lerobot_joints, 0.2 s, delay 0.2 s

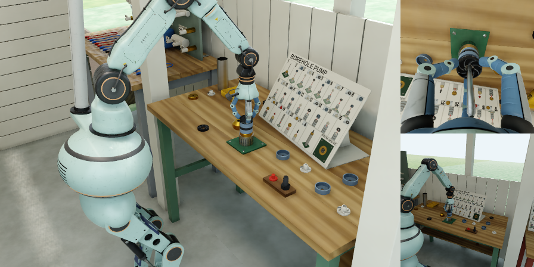R joints 14 30 105 3 37 -82, 458 -122 129, 0 0 -100, 43 90 0, 46, tips 0 -27 146, 29 17 146, -28 17 146. Torso joints 274. Base. Camera -421 -1302 880, 43 76 -49, 86 -52 -6
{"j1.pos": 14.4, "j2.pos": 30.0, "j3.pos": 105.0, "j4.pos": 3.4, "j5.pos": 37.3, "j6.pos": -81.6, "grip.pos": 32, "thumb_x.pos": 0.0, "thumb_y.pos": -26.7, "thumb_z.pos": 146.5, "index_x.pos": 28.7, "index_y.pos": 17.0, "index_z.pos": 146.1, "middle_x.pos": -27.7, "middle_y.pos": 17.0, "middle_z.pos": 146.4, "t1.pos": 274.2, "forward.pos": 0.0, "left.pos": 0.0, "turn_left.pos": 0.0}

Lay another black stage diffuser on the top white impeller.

{"j1.pos": 14.3, "j2.pos": 30.7, "j3.pos": 105.3, "j4.pos": 3.5, "j5.pos": 36.2, "j6.pos": -81.7, "grip.pos": 22, "thumb_x.pos": 0.0, "thumb_y.pos": -16.7, "thumb_z.pos": 142.9, "index_x.pos": 14.7, "index_y.pos": 11.0, "index_z.pos": 142.1, "middle_x.pos": -14.1, "middle_y.pos": 10.2, "middle_z.pos": 142.2, "t1.pos": 274.2, "forward.pos": -0.1, "left.pos": 0.0, "turn_left.pos": 0.0}
